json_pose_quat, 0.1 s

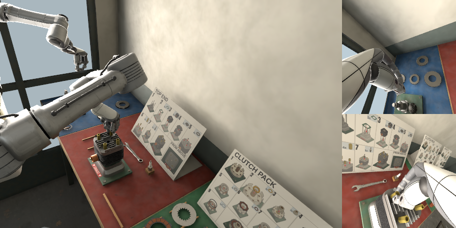R 488 44 1044, 0 0 -100, 69 -73 0, 0, tips 17 38 134, 18 62 135, 7 47 74, -11 44 65. L 504 439 1169, 0 0 -100, -87 -50 0, 0, tips 19 -44 122, 20 -58 124, 7 -47 74, -11 -45 65. Base. Camera 155 -748 1757, 53 62 -58, 80 -59 11
{"right": {"position": [0.488, 0.044, 1.044], "rotation": [0.002, 0.929, 0.370, 0.002], "gripper": 0.000, "thumb": [0.017, 0.038, 0.134], "index": [0.018, 0.062, 0.135], "middle": [0.007, 0.047, 0.074], "ring": [-0.011, 0.044, 0.065]}, "left": {"position": [0.504, 0.439, 1.169], "rotation": [0.000, -0.866, 0.499, -0.002], "gripper": 0.000, "thumb": [0.019, -0.044, 0.122], "index": [0.020, -0.058, 0.124], "middle": [0.007, -0.047, 0.074], "ring": [-0.011, -0.045, 0.065]}, "base": [0.000, 0.000, 0.000]}

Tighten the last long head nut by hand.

{"right": {"position": [0.489, 0.045, 1.043], "rotation": [0.001, 0.990, 0.142, 0.001], "thumb": [0.018, 0.055, 0.128], "index": [0.020, 0.046, 0.129], "middle": [0.007, 0.047, 0.072], "ring": [-0.011, 0.045, 0.062]}, "left": {"thumb": [0.019, -0.046, 0.121], "index": [0.020, -0.055, 0.123], "ring": [-0.010, -0.045, 0.066]}}
